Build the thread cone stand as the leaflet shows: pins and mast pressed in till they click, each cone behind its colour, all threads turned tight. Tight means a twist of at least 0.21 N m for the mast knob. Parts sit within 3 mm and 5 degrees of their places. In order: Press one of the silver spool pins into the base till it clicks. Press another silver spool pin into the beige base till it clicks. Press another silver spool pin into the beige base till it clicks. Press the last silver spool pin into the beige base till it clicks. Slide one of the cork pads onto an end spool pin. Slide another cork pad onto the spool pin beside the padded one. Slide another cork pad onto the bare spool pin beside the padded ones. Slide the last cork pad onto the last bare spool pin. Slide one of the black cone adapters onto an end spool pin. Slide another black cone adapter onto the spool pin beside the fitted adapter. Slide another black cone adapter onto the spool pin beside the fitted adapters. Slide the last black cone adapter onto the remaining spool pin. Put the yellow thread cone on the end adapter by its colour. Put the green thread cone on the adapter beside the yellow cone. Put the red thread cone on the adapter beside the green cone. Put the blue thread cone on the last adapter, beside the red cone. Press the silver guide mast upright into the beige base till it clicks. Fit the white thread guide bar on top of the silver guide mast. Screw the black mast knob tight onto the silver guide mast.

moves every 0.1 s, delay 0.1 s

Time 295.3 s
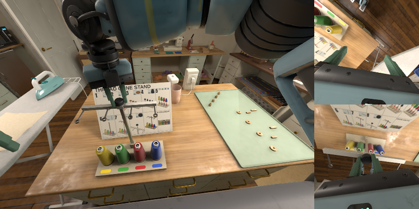C542 R465561317499600499593501537028e537501291 L392570273500600500414500448110e351546216

R500502500501548498500
R500502500501527498500
hold
hold
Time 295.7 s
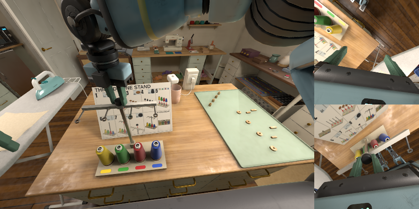C542 R465561317499600500596501472028e535497287 L392570273500600500414500448110e351546216

R500501500500499499511
hold
R500501500
R500500500499484500500
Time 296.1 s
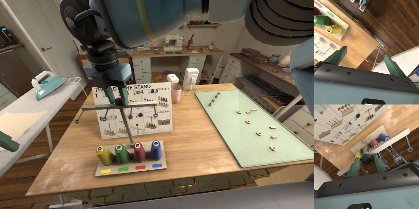C542 R465561317500600501596500472039e535497286 L392570273500600500414500448110e352546216

R500500500499461500500
R500500500499449500500e505510510
R500500500499446500500
R500499500499446500500
